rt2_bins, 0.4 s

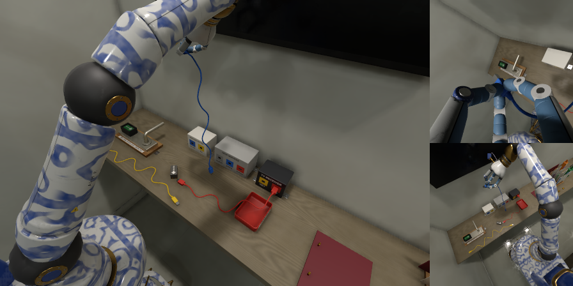R 582 114 523, 17 73 -66, -14 -65 -75, 5, tips 0 -6 143, 13 5 145, -12 4 146. Base. Camera 127 -352 705, 61 45 -65, 62 -79 2

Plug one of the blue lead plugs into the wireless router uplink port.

0 135 81 120 128 128 128 232 128 128 128 128 128 128 128 128 128 128 128 128
